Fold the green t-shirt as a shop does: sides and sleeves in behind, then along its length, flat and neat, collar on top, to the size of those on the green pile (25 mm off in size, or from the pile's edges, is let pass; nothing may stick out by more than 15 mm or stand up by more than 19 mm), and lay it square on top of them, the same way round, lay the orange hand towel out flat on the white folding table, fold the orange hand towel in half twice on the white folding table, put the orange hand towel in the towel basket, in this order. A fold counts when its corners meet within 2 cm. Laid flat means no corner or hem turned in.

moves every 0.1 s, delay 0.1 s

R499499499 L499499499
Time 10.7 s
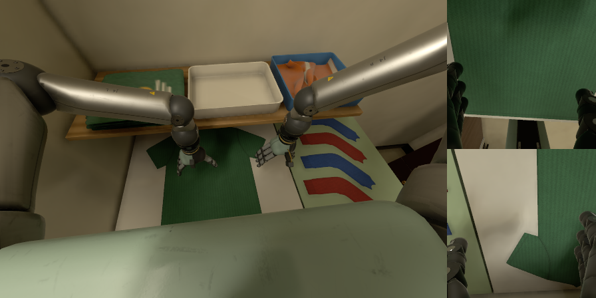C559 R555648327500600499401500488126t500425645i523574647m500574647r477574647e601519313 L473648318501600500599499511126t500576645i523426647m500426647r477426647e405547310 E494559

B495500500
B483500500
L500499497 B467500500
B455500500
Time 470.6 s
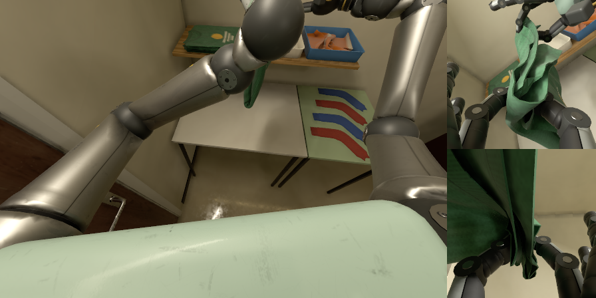C559 R547536407422506562494400503001t500489646i523578645m500507648r477578645e605581308 L527536366521523595571563469001t500513645i523422645m500493648r477422645e442574313 E494559

hold
hold
hold
B503499501
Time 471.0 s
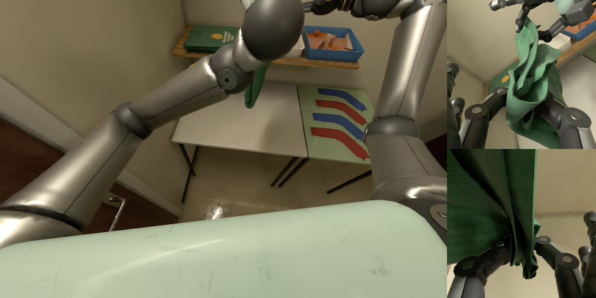C559 R547536407422506562494400503001t500489646i523578645m500507648r477578645e605581308 L527536366521523595571563469001t500513645i523422645m500493648r477422645e442574313 E494559

B507496502
B512493504
B518491506
B523489507
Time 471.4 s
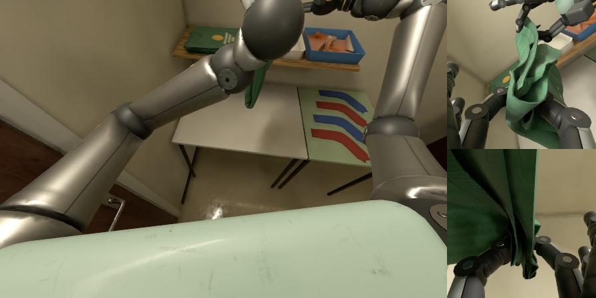C559 R547536408422506562494400503001t500489646i523578645m500507648r477578645e605581310 L527536366521523595571563469001t500513645i523422645m500493648r477422645e443574314 E494559

B527487508
B531485510
B535483511
B540480513
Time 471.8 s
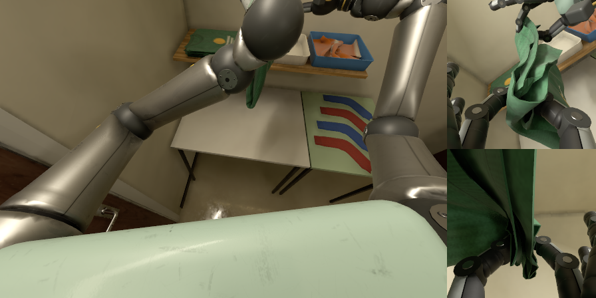C559 R547536408422506562494400503001t500489646i523578645m500507648r477578645e605580309 L527536366521523595571563469001t500513645i523422645m500493648r477422645e442574314 E494559

B543479514
B546478515
B549476515
B551475516
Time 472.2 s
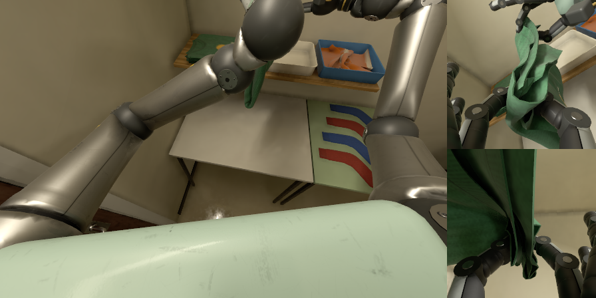C559 R547536408422506562494400503001t500489646i523578645m500507648r477578645e604581305 L527536366521523595571563469001t500513645i523422645m500493648r477422645e442574311 E494559

B553474517
B553474517
B555473517
B555473517
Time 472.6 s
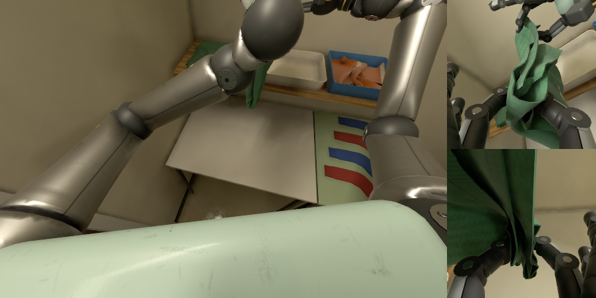C559 R547536407422506562494400503001t500489646i523578645m500507648r477578645e605581309 L527536366521523595571563469001t500513645i523422645m500493648r477422645e442574313 E494559

B554474517
B553474517
B552475517
B551475516
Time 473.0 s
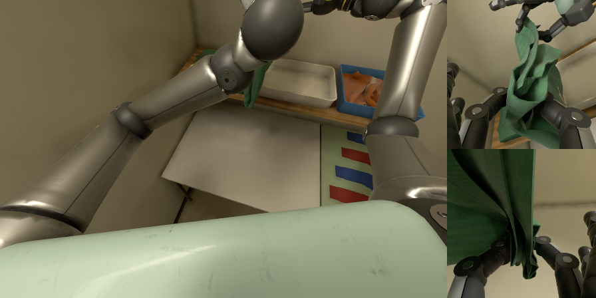C559 R547536407422506562494400503001t500489646i523578645m500507648r477578645e605581308 L527536365521523595571563469001t500512645i523422645m500493648r477422645e442574313 E494559

B548476515
B545478515
B543480514
B540481512
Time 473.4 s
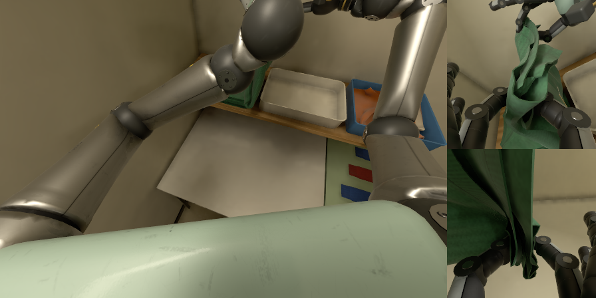C559 R547536407422506562494400503001t500489646i523578645m500507648r477578645e604581305 L527536365521523595571563469001t500512645i523422645m500493648r477422645e441574310 E494559

B535482511
B531484510
B527487509
B523489507
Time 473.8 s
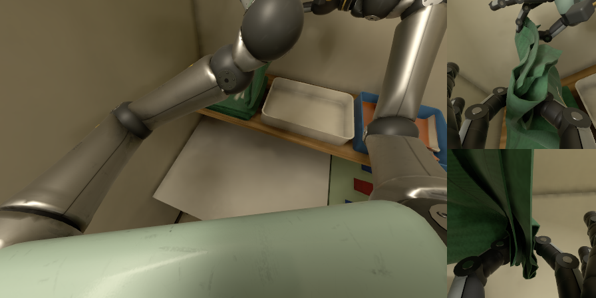C559 R547536407422506562494400503001t500489646i523578645m500507648r477578645e605581307 L527536365521523595571563469001t500512645i523422645m500493648r477422645e442574313 E494559

B517491505
B512494504
B507496503
hold
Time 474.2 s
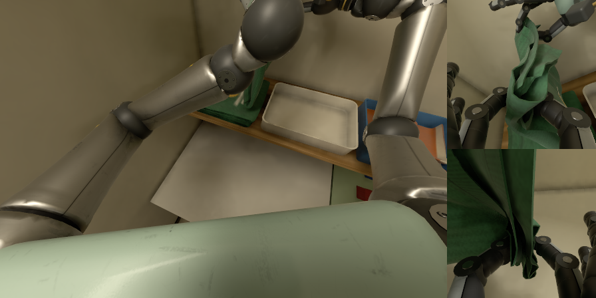C559 R547536407422506562494400503001t500489646i523578645m500507648r477578645e605581307 L527536365521523595571563469001t500512645i523422645m500493648r477422645e442574312 E494559

hold
hold
hold
hold
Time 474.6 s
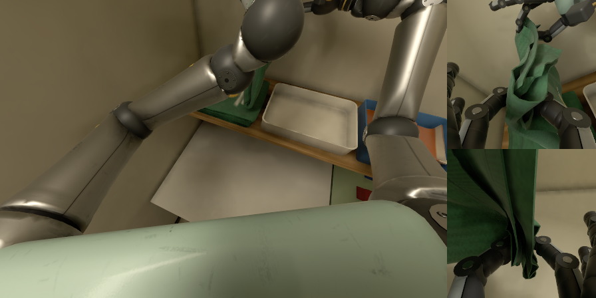C559 R547536407422506562494400503001t500489646i523578645m500507648r477578645e605581309 L527536365521523595571563469001t500512645i523422645m500493648r477422645e442574314 E494559

hold
hold
hold
hold
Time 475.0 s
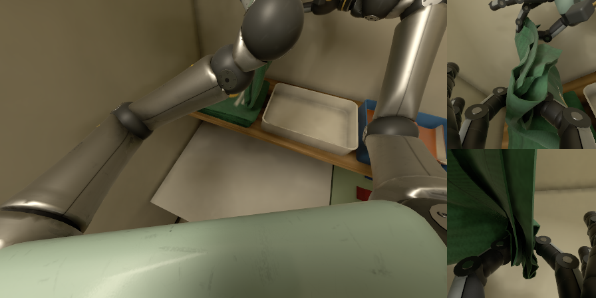C559 R547536407422506562494400503001t500489646i523578645m500507648r477578645e605581308 L527536365521523595571563469001t500512645i523422645m500493648r477422645e442574313 E494559

hold
hold
hold
hold
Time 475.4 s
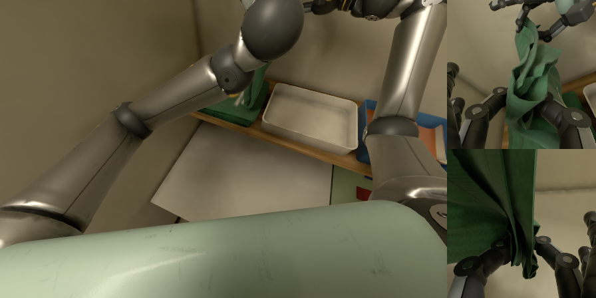C559 R547536407422506562494400503001t500489646i523578645m500507648r477578645e605581308 L527536366521523595571563469001t500512645i523422645m500493648r477422645e442574313 E494559

hold
hold
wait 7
R499499497 L499499497
R502501495 L502501495
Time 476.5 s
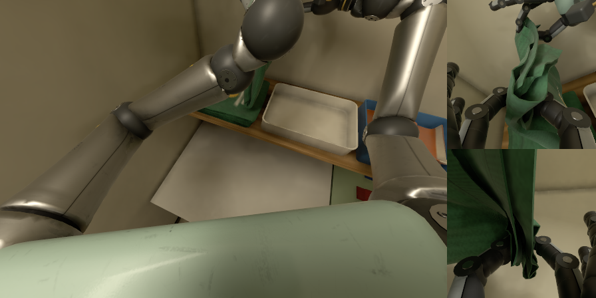C559 R547536407422506562494400503001t500489646i523578645m500507648r477578645e605581308 L527536366521523595571563469001t500512645i523422645m500493648r477422645e442574313 E494559

R505504494 L505504493
R506505494 L507506493
R505506494 L507506493
R504506494 L506507494
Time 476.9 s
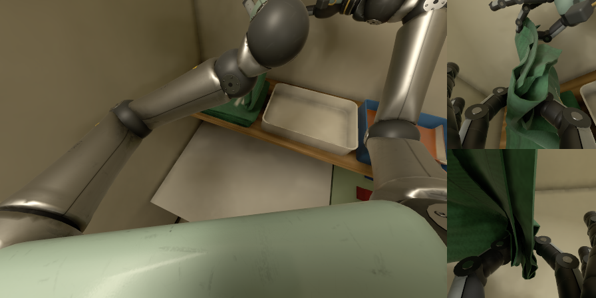C559 R549538406422506562494400503001t500489646i523578645m500507648r477578645e607583306 L530538364521523595571563469001t500512645i523422645m500493648r477422645e442572314 E494559

R504508495 L504508495
R503509496 L503509496
R502511497 L502510496
R502512497 L502512496
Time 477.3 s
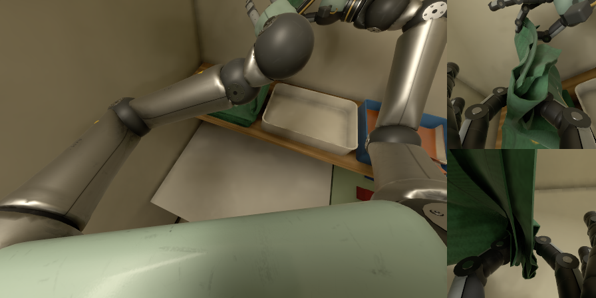C559 R551543405422506562494400503001t500489646i523578645m500507648r477578645e608585303 L532542362521523595571563469001t500512645i523422645m500493648r477422645e442571314 E494559

R502513497 L502513497
R500513497500500499500 L500513498
R497513498 L497513499
R493511500499500498500 L493512500499500499500
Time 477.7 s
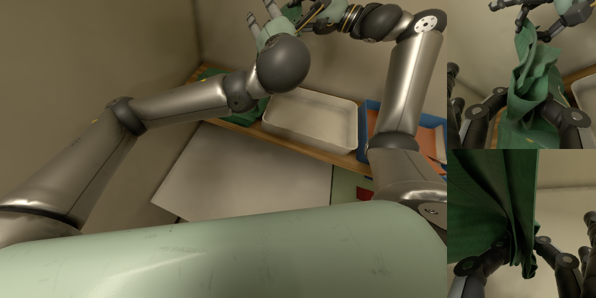C559 R552549404422507562493400503001t500489646i523578645m500507648r477578645e608589301 L533548362521523595571563469001t500512645i523422645m500493648r477422645e439571314 E494559

R490511502498500498500 L490511501498499499500
R487509503499500497500 L488510502
R486508504499500496500 L487509503498499500500
R486506504498500496500 L486507504498498500500
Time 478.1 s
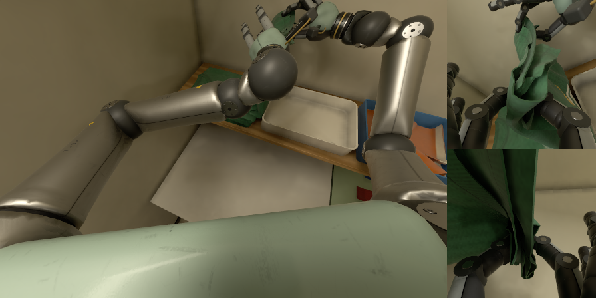C559 R549553406422510562490401504001t500489646i523578645m500507648r477578645e607589301 L530553363521524595572562468001t500512645i523422645m500493648r477422645e436573313 E494559

R486505504498500496500 L485506504498498499500
R486506504498500496500 L485506504498498499500
R485506503498500496500 L486507504
R486506503499501496500 L487507504498499500500
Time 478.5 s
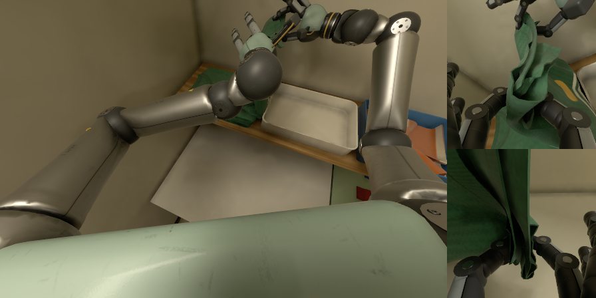C559 R544557408423517561484401507001t500489646i523578645m500507648r477578645e605587304 L524557366518528594573561468001t500512645i523422645m500493648r477422645e433577312 E494559

R486507503499500496500 L487507503498499500500
R487506503499500497500 L488507503498499499500
R489505503499500497500 L488507503499499499500
R489507502498500497500 L489507502499499500500
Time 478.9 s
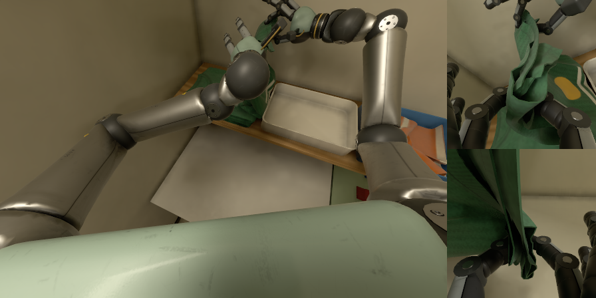C559 R538561411424522561479403509001t500489646i523578645m500507648r477578645e602586307 L519561368517530594574559467001t500512645i523422645m500493648r477422645e429583309 E494559

R489506502499500497500 L489507502499499500500
R489506502499500497500 L490506502498499499500
R490506502499500497500 L490505502
R491506502499500497500 L491506502499499500500
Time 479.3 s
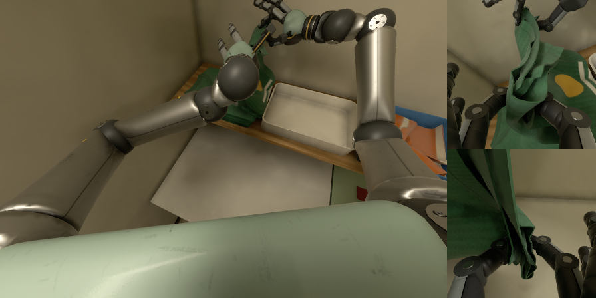C559 R533564412425527560475404511001t500489646i523578645m500507648r477578645e600585309 L515564370516532593574558467001t500512645i523422645m500493648r477422645e426586307 E494559

R490506502499500497500 L490506502499498500500
R490505501499500498500 L491506502
R491504501499500498500 L492506501499499499500
R495503500 L494503499
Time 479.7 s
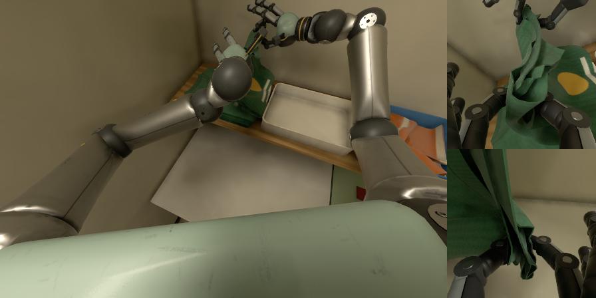C559 R530567414426530560471405513001t500489646i523578645m500507648r477578645e598585311 L511567372514534593575558468001t500512645i523422645m500493648r477422645e424588306 E494559

R498500499
L499499498500500500500
hold
hold
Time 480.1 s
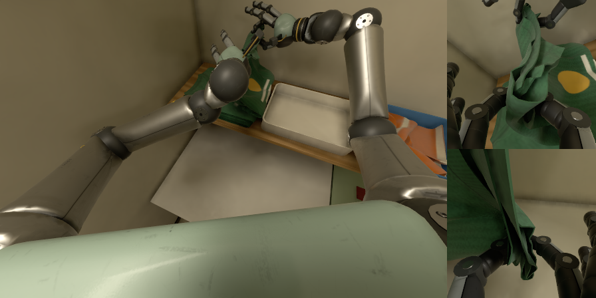C559 R529568414426531560470405513001t500489646i523578645m500507648r477578645e598584311 L510568372514534593575557468001t500512645i523422645m500493648r477422645e424588306 E494559

hold
L498499499
R498499499
hold
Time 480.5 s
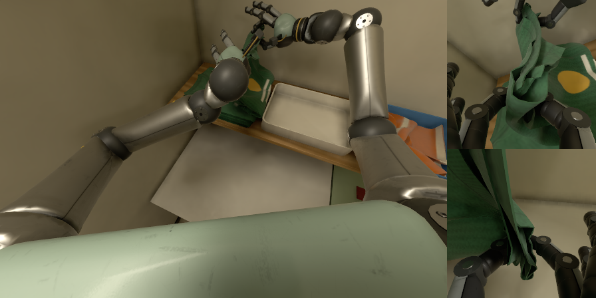C559 R529568414426531560470405513001t500489646i523578645m500507648r477578645e598584311 L510568372514534593575557468001t500512645i523422645m500493648r477422645e424589306 E494559

R498499498
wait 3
R498500499 L498500499
R494503500499500498500 L494503500499500500500
R490505501499500497500 L490506501498499500500
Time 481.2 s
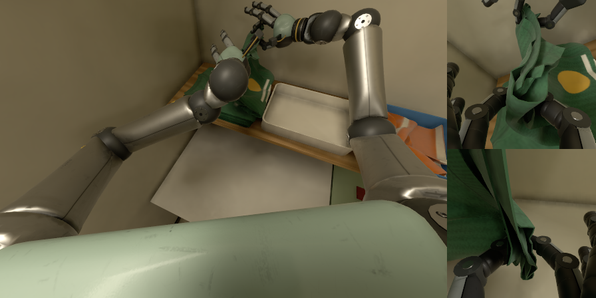C559 R528569415427532560470406514001t500489646i523578645m500507648r477578645e597584312 L509568373514535593575557467001t500512645i523422645m500493648r477422645e423590305 E494559

R488506502499500497500 L488508502
R487507502499500496500 L487508503499499499500
R487508502499501496500 L488509502498499499500
R487509502498501496500 L488509502498499500500
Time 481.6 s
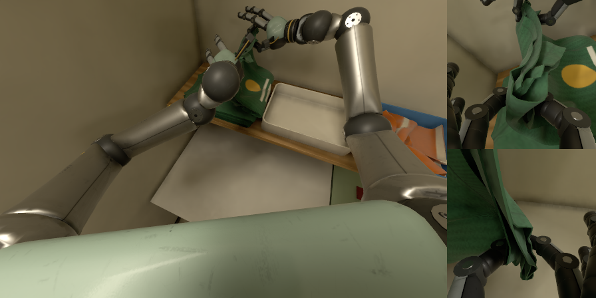C559 R523573416429537559465408515001t500489646i523578645m500507648r477578645e595583314 L505572374513537592576556467001t500513645i523422645m500493648r477422645e422594302 E494559

R487509502498500496500 L487510502498499500500
R486510503499500496500 L487511503498498500500
R486511504498500496500 L486511503498498499500
R485511504498500495500 L485511504498499499500
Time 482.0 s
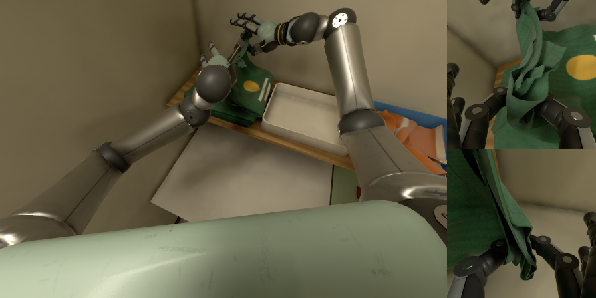C559 R518578419431543558460410518001t500489646i523578645m500507648r477578645e590582316 L499577376511540591577555467001t500513645i523422645m500493648r477422645e420599298 E494559

R485510504498500495500 L485512504497499500500
R485511503498500495500 L485513504497498500500
R485512504498500494500 L486513504497498499500
R484512505498500494500 L486512504497498499500
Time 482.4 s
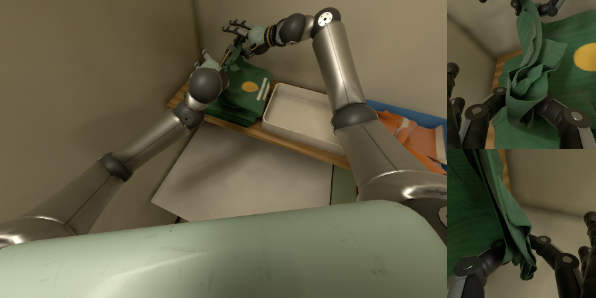C559 R512583421434550557453414520001t500489646i523578645m500507648r477578645e585580319 L493583379509544589578553466001t500513645i523422645m500494648r477422645e420605293 E494559

R484513504497500494500 L486513504497498500500
R484513504497501494500 L485514505497498500500
R485512504498501494500 L485514505497498499500
R486512504498500494500 L486513504497498499500
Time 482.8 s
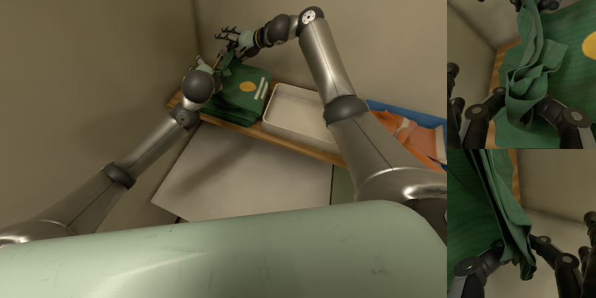C559 R506589423439557555446419524001t500489646i523578645m500507648r477578645e581577322 L488589381507548587579551465001t500513645i523422645m500494648r477422645e421609289 E494559

R487512504498500494500 L487512503497498500500
R487512504498500494500 L487513503497499500500
R487513503497500494500 L488513504497499499500
R488511503498500494500 L489512503497498499500
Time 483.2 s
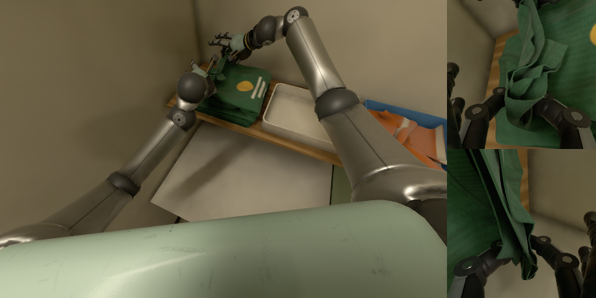C559 R501596426444564552439426527001t500489646i523578645m500507648r477578645e572572325 L481596384506553585580548464001t500513645i523422645m500494648r477422645e424615283 E494559

R488511502498500494500 L490511503497498500500
R490511502498500494500 L490511503497498500500
R491511502498500494500 L491511502497498500500
R490510502498501495500 L491510502497499500500
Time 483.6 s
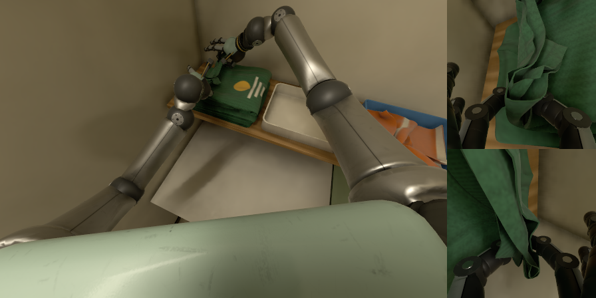C559 R496601428450571550433432529001t500489646i523578645m500507648r477578645e565568328 L477601386503557582581547465001t500513645i523422645m500494648r477422645e426617281 E494559

R491510501498501495500 L491510502497499499500
R492509501498500495500 L492510502498498499500
R495505500 L495506501499499500500
hold
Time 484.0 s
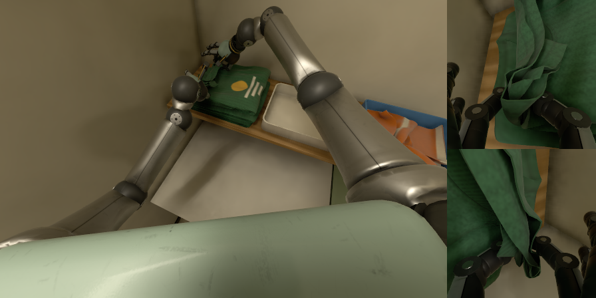C559 R493605430455575548429437531001t500489646i523578645m500507648r477578645e559564329 L474605387503559581582545464001t500513645i523422645m500493648r477422645e428619279 E494559

hold
hold
hold
hold
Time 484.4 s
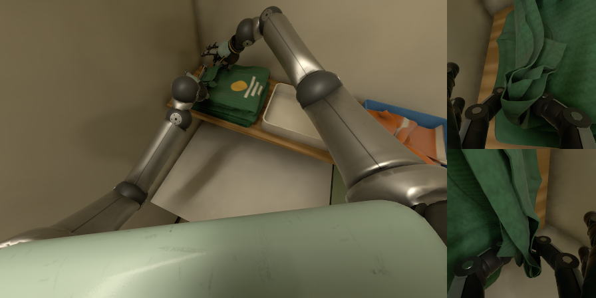C559 R493605430455575548429437531001t500489646i523578645m500507648r477578645e558564329 L474605387503559580582545464001t500513645i523422645m500494648r477422645e428619279 E494559

hold
R500500497 L500499499
hold
hold
hold
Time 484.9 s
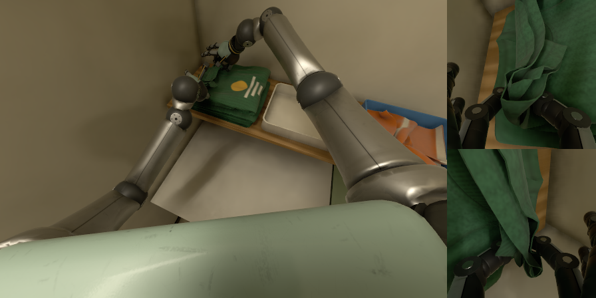C559 R493606429455575548429437531001t500489646i523578645m500507648r477578645e559565329 L475605387503559580582545464001t500513645i523422645m500494648r477422645e428619279 E494559

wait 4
R503493496501500502500 L504494497501500500500
R507487495502500504500 L508488495502501500500
R511485495502500505500 L509485495503501500500
R511485494502500506500 L510485495503501500500
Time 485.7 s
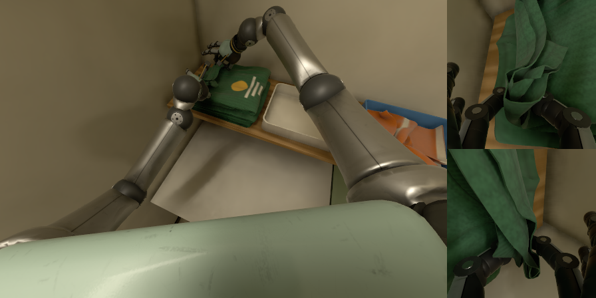C559 R495602429452572550431434530001t500489646i523578645m500507648r477578645e564567328 L477602386503558582581546464001t500513645i523422645m500494648r477422645e427618281 E494559

R511485494502500506500 L510485494504501500500
R510485494502500506500 L510485494504502500500
R510485494503499506500 L510485494503502500500
R511485494503500506500 L511485494503502501500
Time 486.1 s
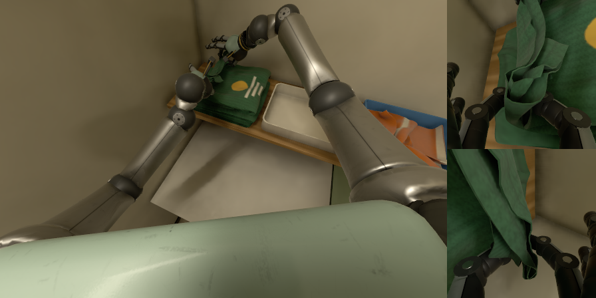C559 R500596427446566552437427527001t500489646i523578645m500507648r477578645e572571326 L481596384505553584581548465001t500513645i523422645m500494648r477422645e424615284 E494559

R512485493502500506500 L512485493503501501500
R513484493502500506500 L512484493503501500500
R514484492503500506500 L513484493503502500500
R514484492503500506500 L513484492504502500500
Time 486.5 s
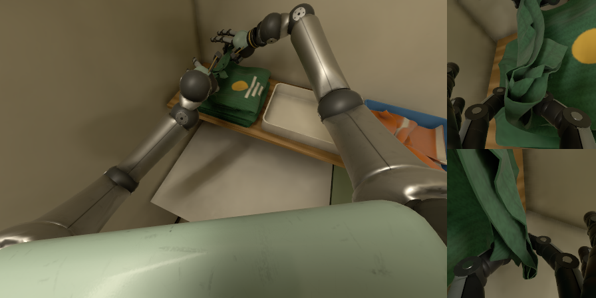C559 R505590425441560554443422525001t500489646i523578645m500507648r477578645e577574324 L486591382506550586579550466001t500513645i523422645m500493648r477422645e422611288 E494559

R514484492503499506500 L514483491504502500500
R514484492503499506500 L514483491503502500500
R515484491502500506500 L515483492503502500500
R516483491502500506500 L516483492504502500500
